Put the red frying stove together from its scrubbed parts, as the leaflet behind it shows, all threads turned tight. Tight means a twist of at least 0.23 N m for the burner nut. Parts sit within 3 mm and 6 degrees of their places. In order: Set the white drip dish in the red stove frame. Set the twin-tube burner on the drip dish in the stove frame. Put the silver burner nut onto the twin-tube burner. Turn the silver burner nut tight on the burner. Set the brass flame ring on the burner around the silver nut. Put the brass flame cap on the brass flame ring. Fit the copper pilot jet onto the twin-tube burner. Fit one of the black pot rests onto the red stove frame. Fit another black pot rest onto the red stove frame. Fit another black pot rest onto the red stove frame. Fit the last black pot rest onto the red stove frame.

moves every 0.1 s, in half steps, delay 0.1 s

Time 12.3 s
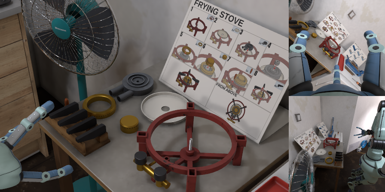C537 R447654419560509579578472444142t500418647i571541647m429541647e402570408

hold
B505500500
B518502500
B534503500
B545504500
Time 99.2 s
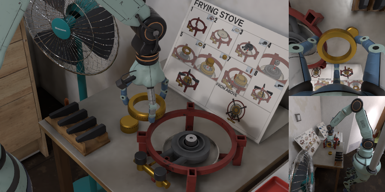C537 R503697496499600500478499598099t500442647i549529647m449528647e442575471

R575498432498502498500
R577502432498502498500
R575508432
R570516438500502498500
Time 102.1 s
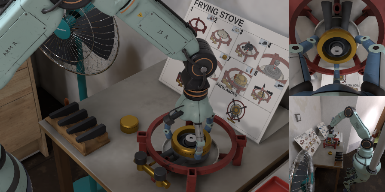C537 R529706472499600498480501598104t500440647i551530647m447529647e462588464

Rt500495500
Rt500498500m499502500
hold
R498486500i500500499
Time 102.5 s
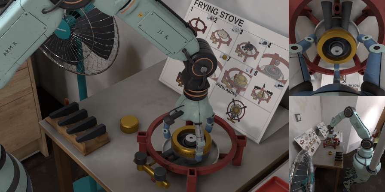C537 R529707472499600498480502598113t500435647i555532647m444532647e462589464

R498462500
R495450503502500498500t500514500i492495500m509495500
R488454509502500491500t500512500i490494500
R475466518504500483500t500509500i490494500m509495500
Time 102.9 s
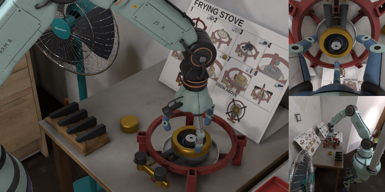C537 R529700472500600499480501598108t500439647i554531647m446531647e459585463

R463476528507500474500t500504500i490494500m509494500
R454484535509500467500t500503500i490494500m509494500
R448490536511500465500t500504500i495497500m509494500
R441494541514500468500t500506500i496498500m504498500
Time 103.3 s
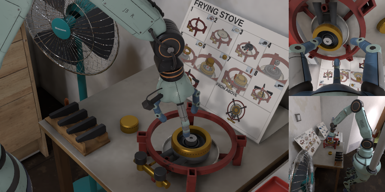C537 R521694479521598504480500598079t500449647i539523647m459523647e445575463

R431500552515500474500t500502500i499499500
R425506561510500490500t500506499i490494498m509495498
R424512566504498509500t500505500i498499500m502499500
R432518562497498525500t500505500
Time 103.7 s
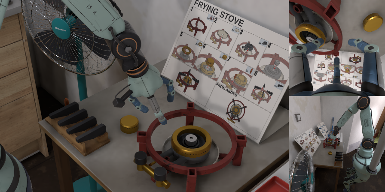C537 R506694492534593512480495598066t500455646i534519646m466519646e432569464

R442524554491498535500
R449534550488498537500m499501500
R455546547485500536500
R461560537488500529500
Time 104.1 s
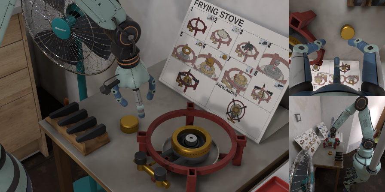C537 R493700503512599506480497598066t500459647i536521647m465521647e434571470

R475570524492500518500
R486558513
R495530505
hold
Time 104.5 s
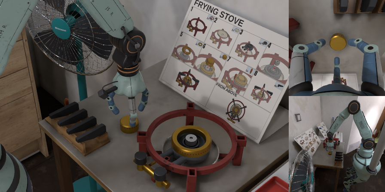C537 R488713508500600500481500598066t500459647i536521647m465521647e444579479

R502500498500500500500
R502500500
hold
hold
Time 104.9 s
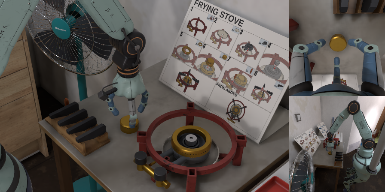C537 R488714507500600500481500598066t500459647i536521647m465521647e445580479

hold
R498512502
R497526507
R499530506
R500526502
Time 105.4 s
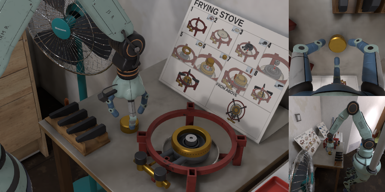C537 R488716508500600500481500598066t500459647i536521647m465521647e446581481

R500516500
hold
hold
R500500500t500506500i496497500m505497500
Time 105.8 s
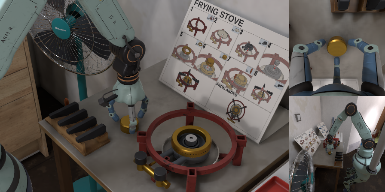C537 R488720508500600500481500598066t500459647i536521647m465521647e448583482

Rt500510500
Rt500505500i495497500m505497500
Rt500505500i495498500m505497500
Rt500499500i495498500
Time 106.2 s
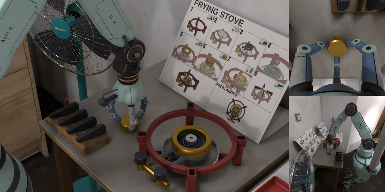C537 R488720508500600500481500598055t500466647i532518647m470518647e448583482

Rt500507498i491495497m508495497
Rt500514495i484490493m516491493
Rt500518494i480488492m520489491
Rt500516495i482489493m518490493
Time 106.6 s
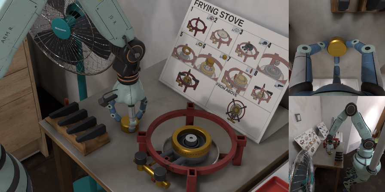C537 R488720508500600500481500598050t500467646i529517646m472516646e448583482

Rt500515495i483489493m517491493
Rm516491494
Rt500514496i484489494
Rm516492494
R500494500
R500472498i485490494m515492494
R503446495t500513496m514492495
R514422487
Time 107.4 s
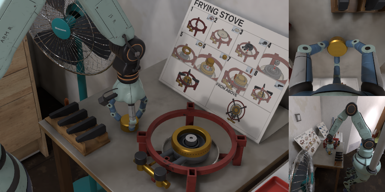C537 R488718508500600500481500598050t500468646i530517646m472516646e447582481

R527414476i485490495
R545420462
R559436450
R567454442
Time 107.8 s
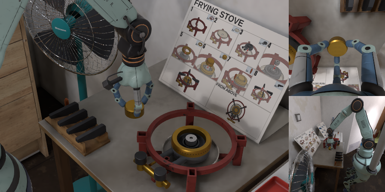C537 R494701503501600500481500598050t500468646i530517646m472516646e440575473

R572466437
R576480434
R578488434
R578498434t500512496i486490494m513493495
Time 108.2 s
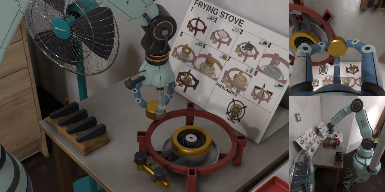C537 R509693489500600500481500598050t500468646i530517646m472516646e444575468

R578504434
R567512442i486490495
R553518454500500498500
R531526473t500513496i485490494m514492495
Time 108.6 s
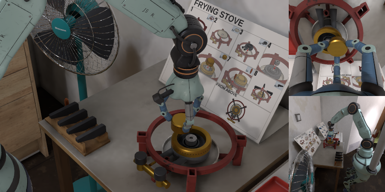C537 R525694475499600500481500598050t500467646i530517646m472516646e454581464

R512532491
R502524500
R500512500
hold
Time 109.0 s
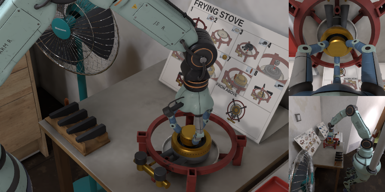C537 R529699472500600500481500598050t500468646i530517646m472516646e459585463

hold
hold
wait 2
R500502500
R500504500
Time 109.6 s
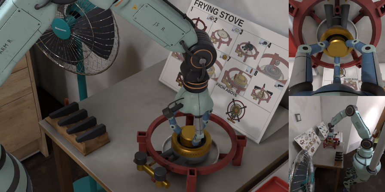C537 R529700472500600500481500598050t500468646i530517646m472516646e459585463

R500508500
R500512500
hold
R500504500m513492496
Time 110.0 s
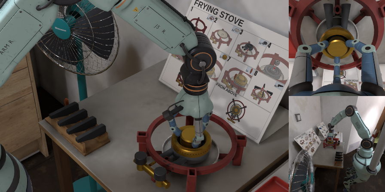C537 R529702472500600500481500598050t500468646i530517646m472516646e459586463

hold
hold
hold
R500500500t500506498i493495498m507496498
Rt500501500i500500501m501500500
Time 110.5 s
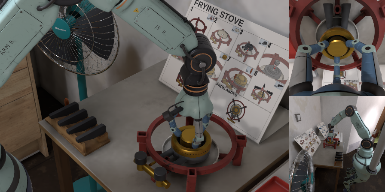C537 R529702472500600500481500598050t500468646i530517646m472516646e460586463

Rt500498500i502501500m498501500
Rt500496500i503502500m497502500
hold
hold
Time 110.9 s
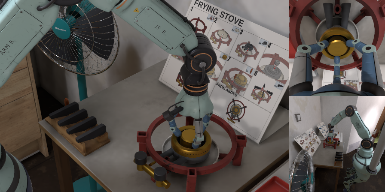C537 R529702472500600500481500598054t500466646i531518646m470518647e460586463

Rt500497500i502501500
Rt500496501i503501500m499500500
R500490500
R500468500t500496501m498501500
R487462507501502496500t500511500i491495501m510494500
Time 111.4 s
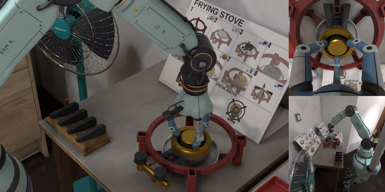C537 R529702472500600500481500598058t500463647i533519646m469518647e459586463

R463474520502506489500
R438490534504512481500t500513500i490495500m510494500
R420498544509514474500t500505500i490495500
R408500549512516473500t500505500i495497500m505497500
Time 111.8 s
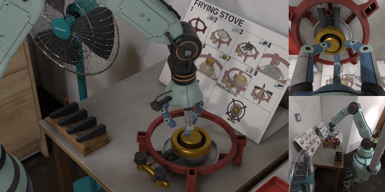C537 R522696476508600501485500599038t500474647i525514647m478513647e450578463

R404502550515518476500i495497500
R404504550517516482500t500506498i494497497m506496497
R406506549518516488500t500513495i485491493m515491493
R405506551518516496500t500500501i499500500m499500500
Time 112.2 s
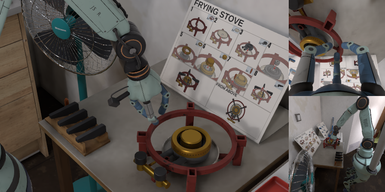C537 R503696487527596509497491600025t500480646i518510646m483510646e432569464

R407506553513514503500t500496502
R408508555509514512500
R408508557504516520500
R408508557501516524500i502501501m499501501
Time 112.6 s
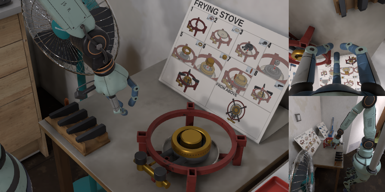C537 R482697499528595516508481598022t500480647i516510646m483509646e422566464

R408510557496516528500
R408512557494516528500
R408514557491516524500
R410516556488516521500
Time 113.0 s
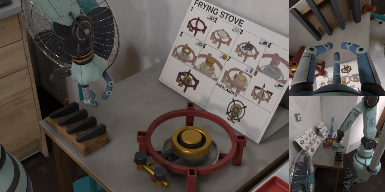C537 R465699509516598512522485596025t500480647i518511647m482510647e420566467

R410518556488516519500
R420522548489514515500
R440526536492510510500
R466522522495506505500
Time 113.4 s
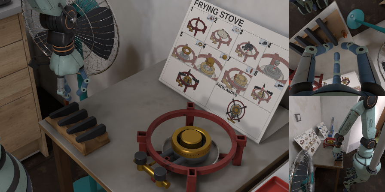C537 R443703522503600502536497593025t500480647i518511647m482510647e420568477

R486512511
R498506502500500502500
hold
hold
